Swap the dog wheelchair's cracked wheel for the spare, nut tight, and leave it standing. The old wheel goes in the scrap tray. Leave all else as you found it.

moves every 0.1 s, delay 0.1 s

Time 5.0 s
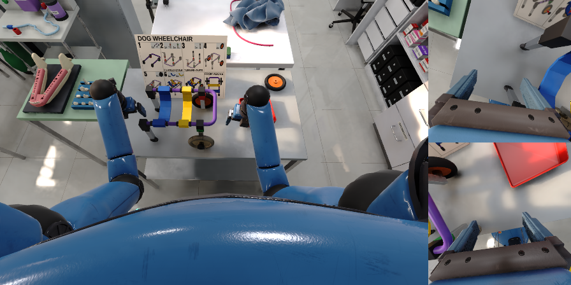C566 R527680350489598514598512487094e549649268 L412680361498597523599498515094e435644274

hold
R500498500501508500500 L500494502502503498500
R499495499503520500496 L500486505504507495497
R497492499506532502500 L499477509508513492500
R497489499508541503493 L500468513511518488493
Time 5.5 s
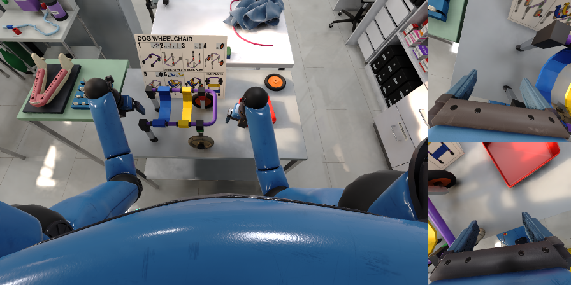C566 R526678350493597521591515461090e549650265 L412674364508595529600491503091e433643275

R497488498509544505500 L505462514513521486500
R497488499511545507500 L511459515515523485496
R498489500512545509500 L522462514514523487500
R498489500513544511495 L533468511512523490500
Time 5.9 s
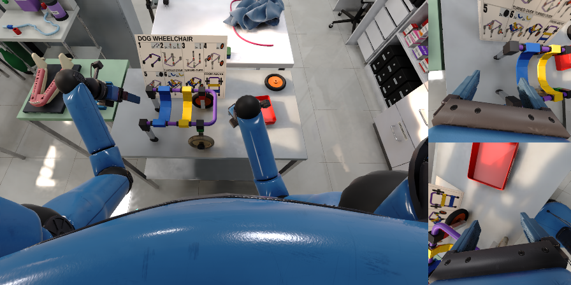C566 R525673350505592538545532417087e550650259 L417657370538583540591474467083e427640280

R499490499515543513500 L541478507509523494500
R499489499516543515500 L545488503506522498495
R498489499517541516500 L546494500505521501500
R498488499518540518496 L546497499505521502500
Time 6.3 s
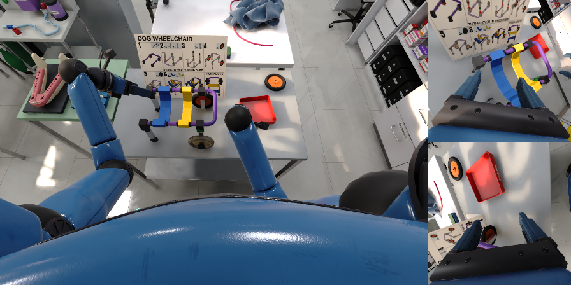C566 R524668349515583553479555419082e551651254 L436651372554577533573476436078e429638284

R498489498519539520500 L545499499505521502500
R497489498521537521497 L545500499504521501495
R496488498522535522500 L546499498504521501500
R496488498523534523497 L546499498505521501497
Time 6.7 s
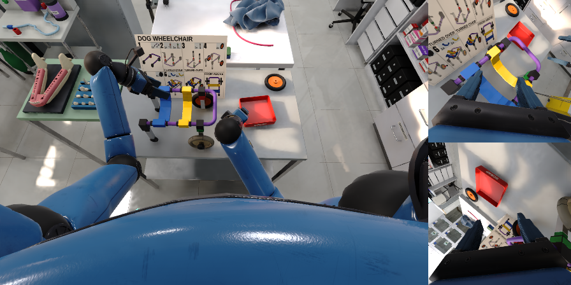C566 R523664349524572565431560459075e553651251 L454651372560577521552482417073e434637287

R496488498524533525500 L545499498505521500500
R496489497525531526500 L545499498505521500500
R496489496526529527500 L545498497505522499500
R495488496527527529495 L545498497504523499495
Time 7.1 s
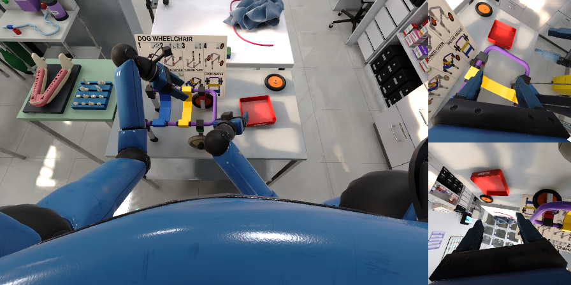C566 R521658347535555576407526524072e555651249 L476650371565576504518490402070e443634293

R495488496528524530500 L544498497503523499500
R494489495529523530497 L544498497503523498500
R494490495530521530500 L544498496503523497500
R493489495531519531497 L544498496503523496496
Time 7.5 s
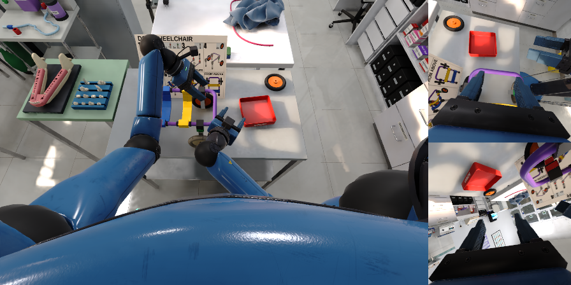C566 R518653345542537583423467554064e555651249 L496650369565575484483495402065e451627301

R493489494531516532500 L541498496502521496500
R493490494531514532500 L536498497502519496500
R494492495527511527500 L527498498502515497500
R495493496521507520500 L519498498501510498500
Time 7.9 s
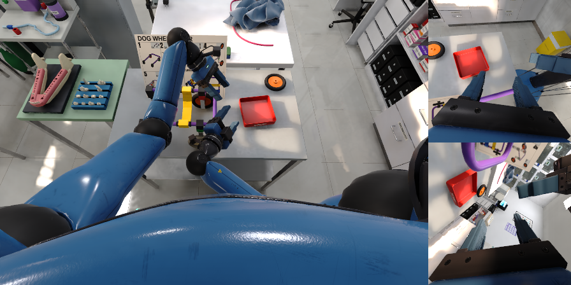C566 R515648343548519586461417540061e554651250 L512649368562572468455499411061e459618309

R497495497513504513500 L511499499500505498500
R499498499506502505500
hold
hold
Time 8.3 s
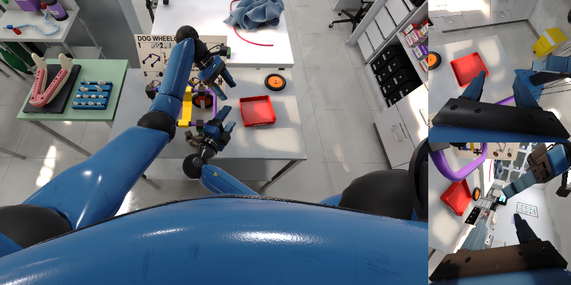C566 R515647342549513586472409530061e554651250 L515649368562571465451500413061e461616310

hold
B499499504
B496495515
B492490530
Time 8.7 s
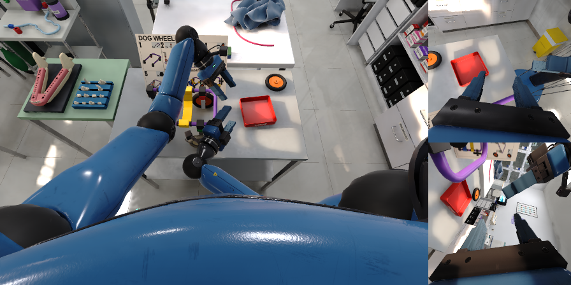C566 R515647342549514586472409531061e554651250 L515649367562571465451500413061e461616310

B489485544
B486482555
B484479563
B483477569
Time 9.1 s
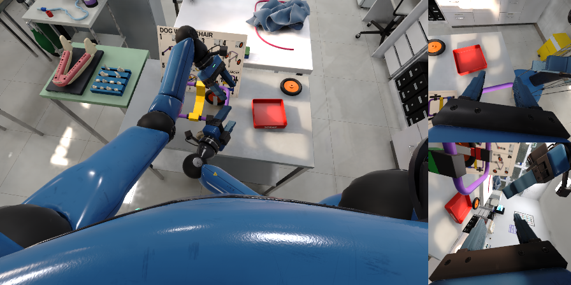C566 R515647342549514586472409531061e553651250 L515649368562571465451500413061e462616312

B483476572
B484477570
B485479565
B486481558
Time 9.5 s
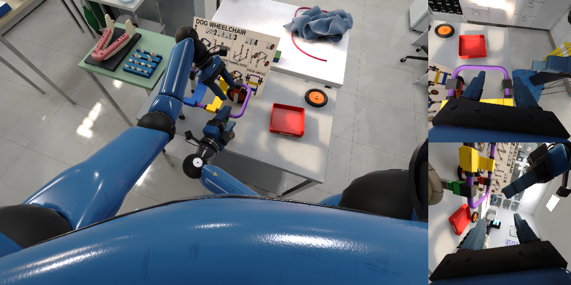C566 R515647342549513586472409531061e553651250 L514649368562571465451500413061e462616313

B488485547
B492489534
B496494519
hold
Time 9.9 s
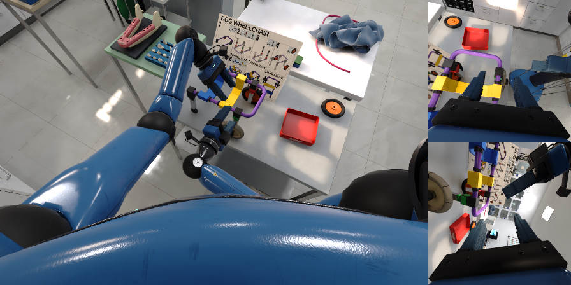C566 R515647342549513586472409530061e553651251 L514649368562571465451500413061e461616311

hold
R499500501
hold
hold
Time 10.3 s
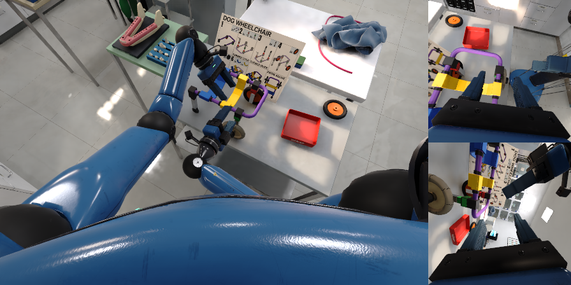C566 R515647342549514586472409531061e554651250 L515649367562571465451500413061e461616310

hold
hold
hold
hold
